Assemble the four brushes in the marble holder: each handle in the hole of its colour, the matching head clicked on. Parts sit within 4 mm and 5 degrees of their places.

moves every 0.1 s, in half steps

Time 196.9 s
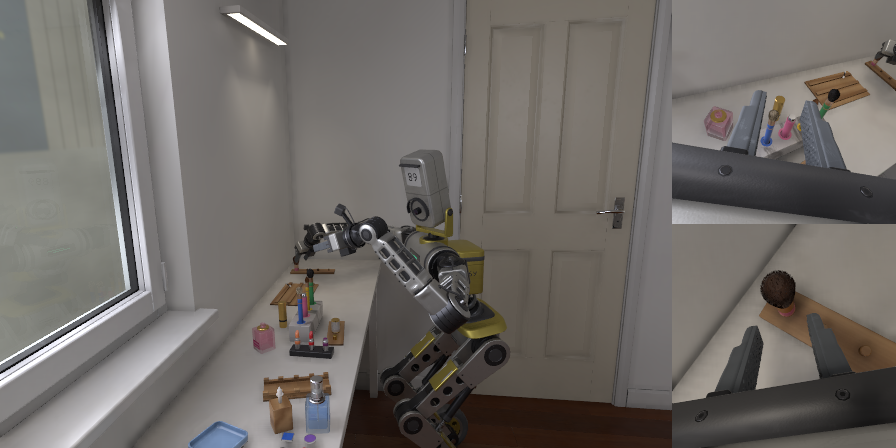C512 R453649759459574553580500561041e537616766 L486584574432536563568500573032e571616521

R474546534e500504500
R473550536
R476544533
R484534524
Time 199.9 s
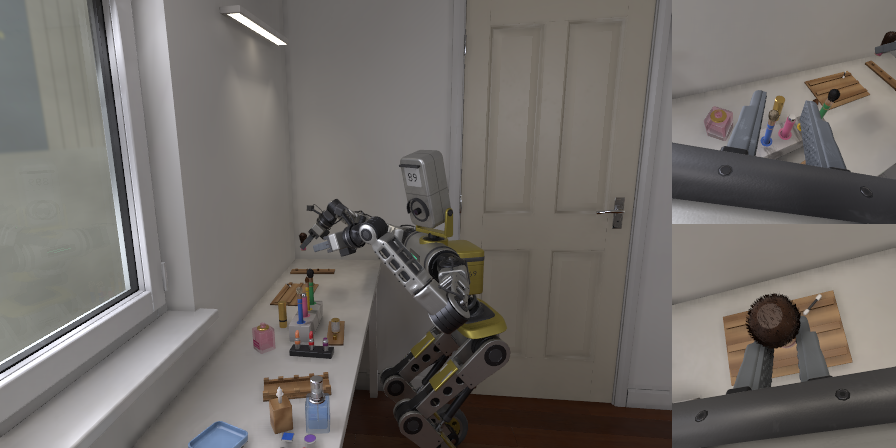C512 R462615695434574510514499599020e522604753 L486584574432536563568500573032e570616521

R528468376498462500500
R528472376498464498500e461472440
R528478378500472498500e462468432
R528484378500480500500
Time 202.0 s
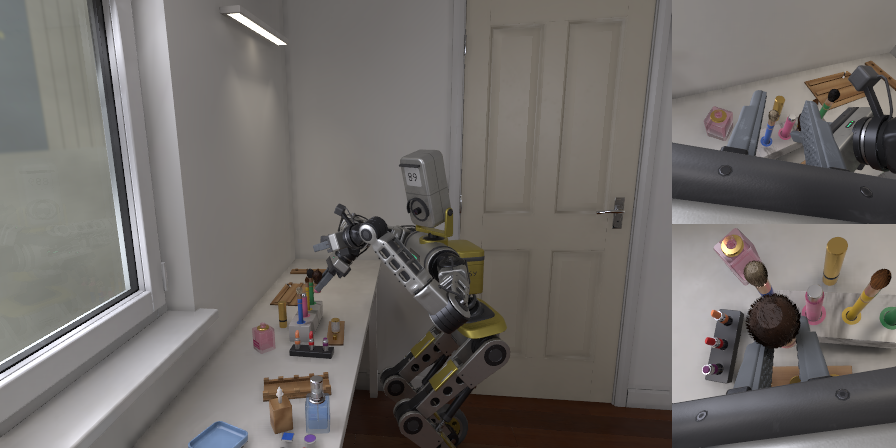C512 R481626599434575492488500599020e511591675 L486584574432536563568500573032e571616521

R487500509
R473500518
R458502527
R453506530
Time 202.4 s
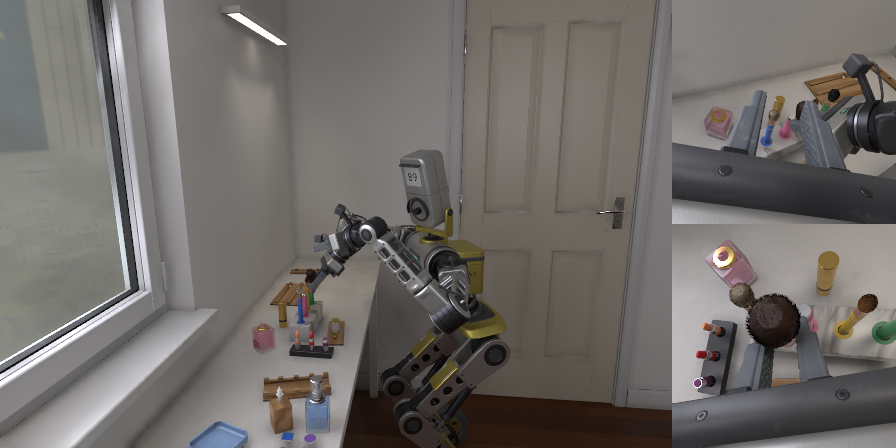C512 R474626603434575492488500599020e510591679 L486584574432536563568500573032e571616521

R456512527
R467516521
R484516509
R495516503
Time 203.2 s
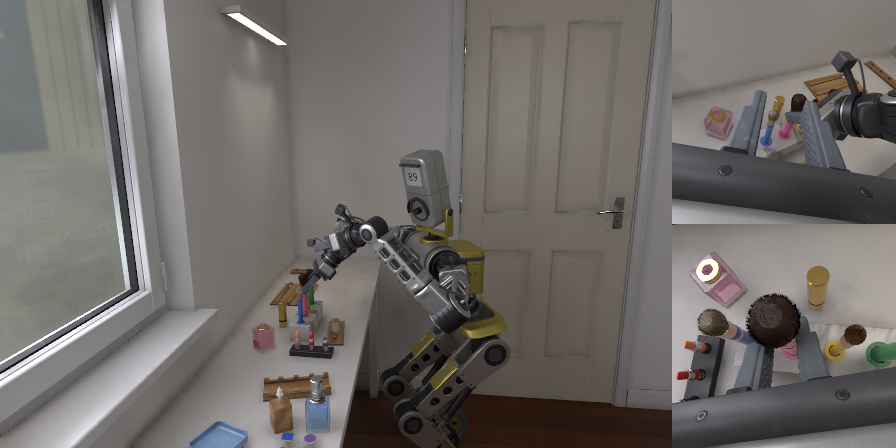C512 R469630607433573491488500599020e507594683 L486584574432536563568500573032e571616521

hold
R500522500501500496500
R502530500501500494500
R502536500501500494500
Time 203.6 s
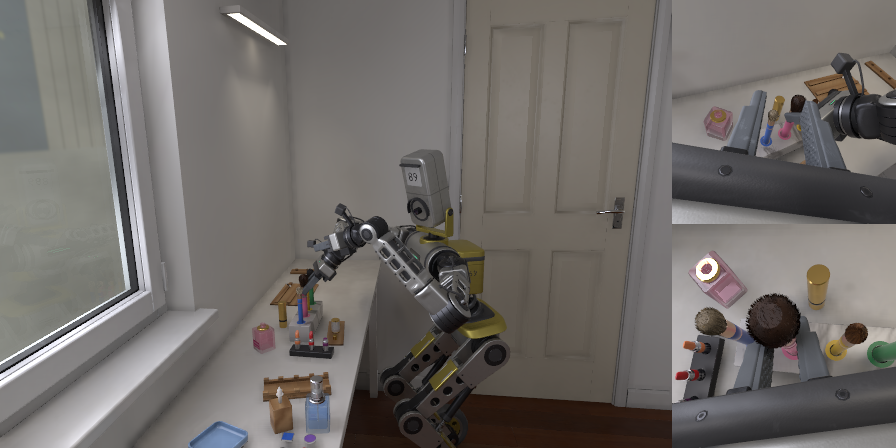C512 R469631607433573491488501599020e507595684 L487584575432536563568500573032e571616521

R502544500502500491500
R502546500504500489500
R502548500
R502542500
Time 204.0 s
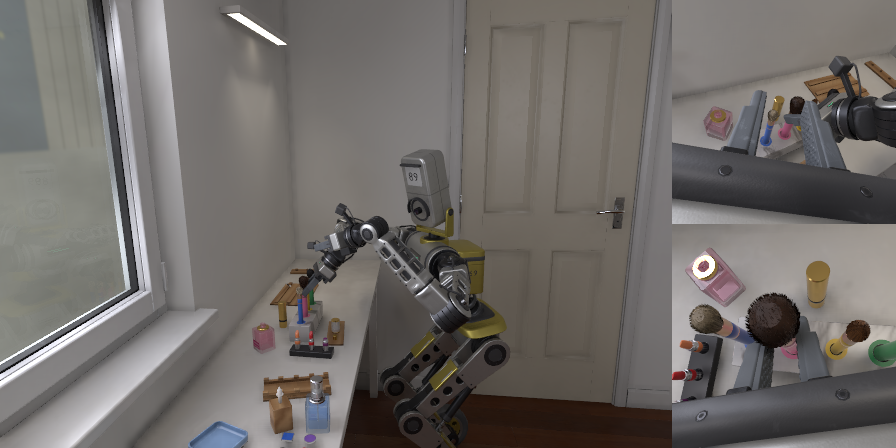C512 R469632607433573491488501599020e507596684 L487584575432536563568500573032e571616521

hold
R500530500502500491500
R500518500503500493500
R500512500501498496500
R500508500
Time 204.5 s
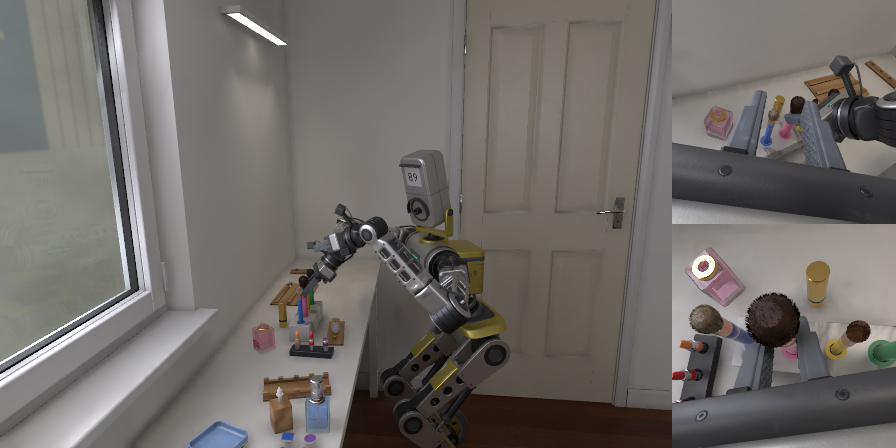C512 R469632607433574491488500599020e507595684 L486584574432536563568500573032e571616521

R500506500
hold
hold
R502504500502500498521
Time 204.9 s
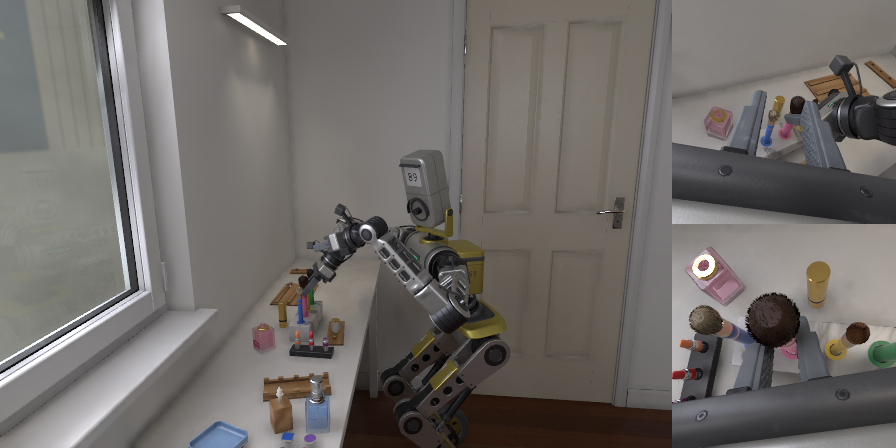C512 R468632607433574491487500599020e507595684 L486584574432536563568500573032e571616521

R502502500502500500500
hold
R500498500
hold
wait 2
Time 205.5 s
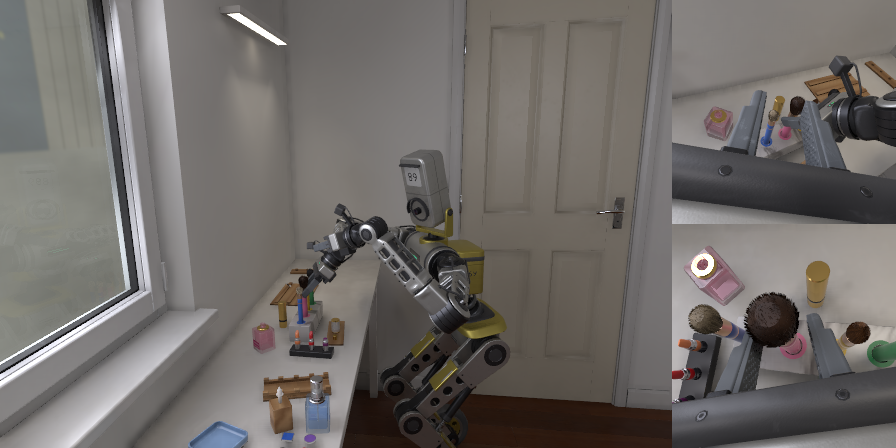C512 R469633607434574492487500599041e507595684 L486584574432536563568500573032e571616521

R515492501
R531480502
R548470505
R559466509
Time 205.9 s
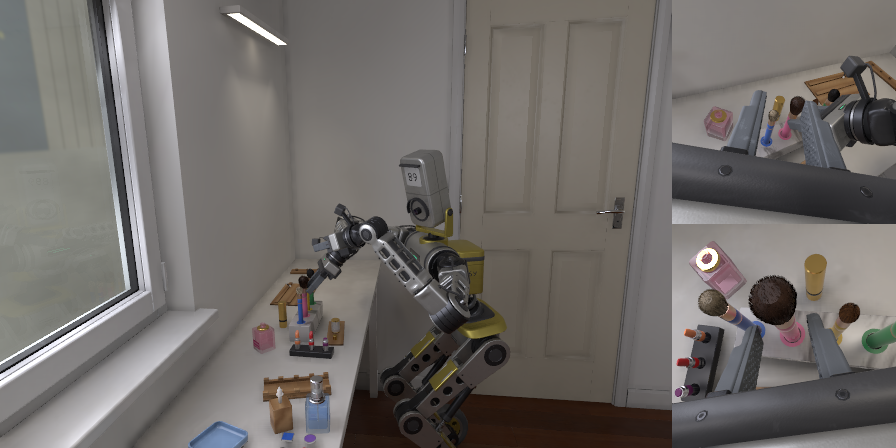C512 R474629607434574492487500599041e508593684 L486584574432536563568500573032e571616521

R578458511
R590452510500502500539
R573458508
R546470505e514466499
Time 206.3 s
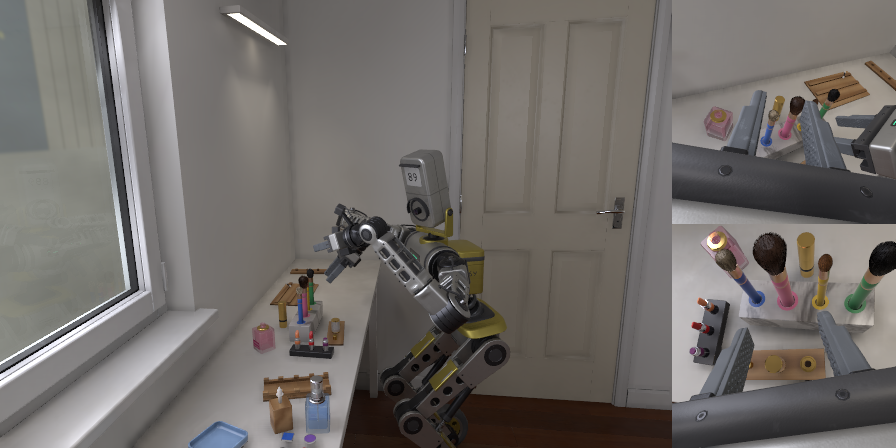C512 R491620610433574492488500599074e510586684 L486584574432536563568500573032e571616521

R521484502e511474502
hold
hold
hold
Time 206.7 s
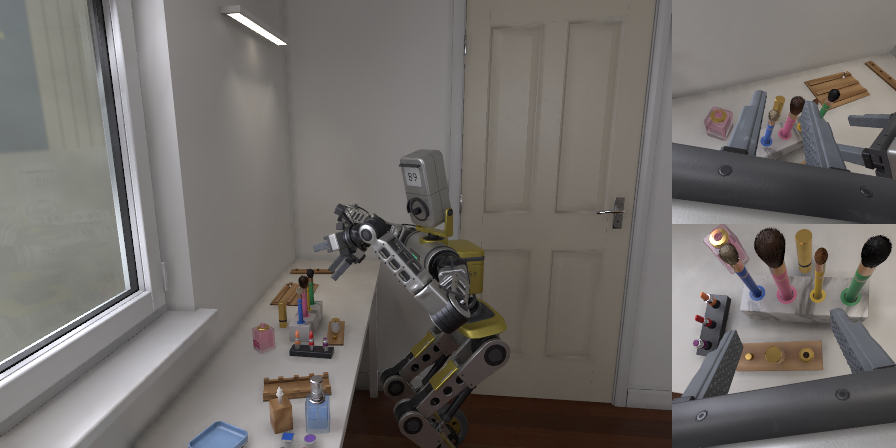C512 R493618610433574492488500599080e511583684 L486584574432536563568500573032e571616521

hold
hold
hold
hold
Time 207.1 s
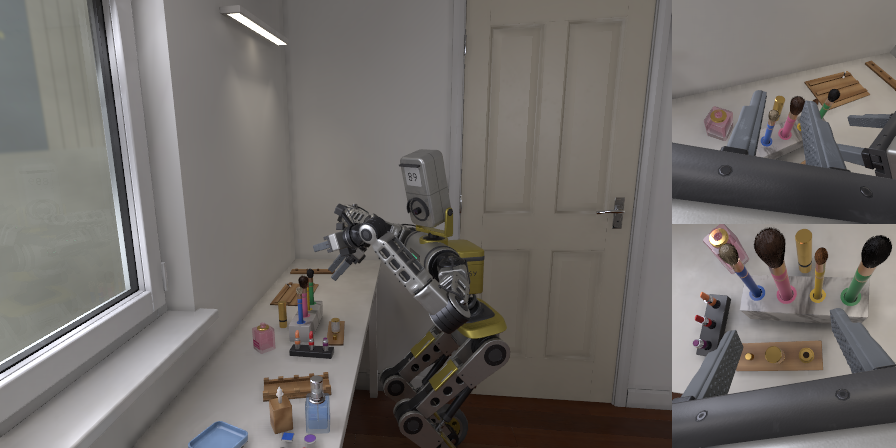C512 R493618610433574492488500599080e511583684 L486584574432536563568500573032e571616521

hold
hold
hold
hold
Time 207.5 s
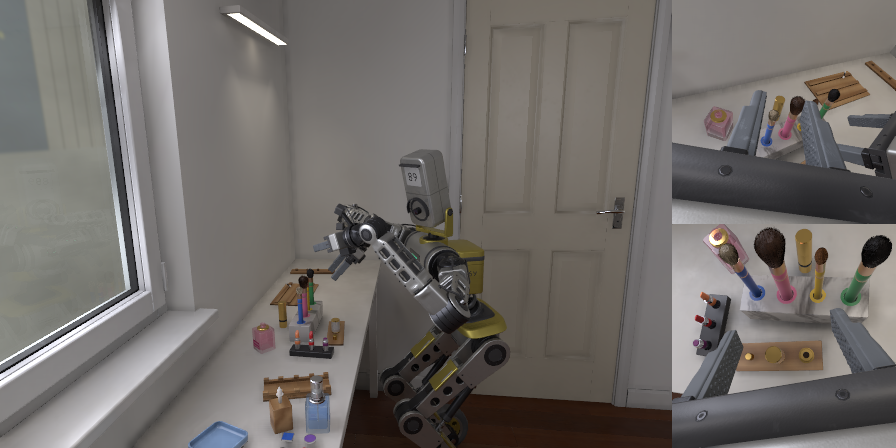C512 R493618610433574492488500599080e511583684 L486584574432536563568500573032e571616521

done
